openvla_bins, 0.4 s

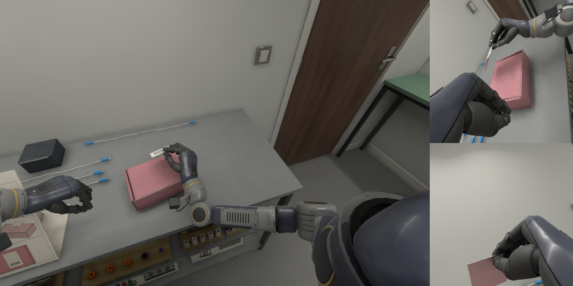R -162 29 650, -78 -34 52, 35 -93 -8, 0, tips 15 42 124, 20 50 125, 4 51 125, -12 49 120, -28 49 109. L -345 169 513, 11 60 79, -60 68 -43, 0, tips 15 -41 124, 21 -51 126, 4 -50 125, -12 -51 121, -28 -53 110. Base. Head -23 45. Camera 1523, 0 -71 -71

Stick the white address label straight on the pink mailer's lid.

125 150 147 128 130 130 0 128 128 128 128 128 128 128 128 129 128 128 128 128 128 128 139 91 185 128 148 149 0 128 128 128 128 128 128 128 128 128 128 128 128 128 128 128 128 128 128 128 128
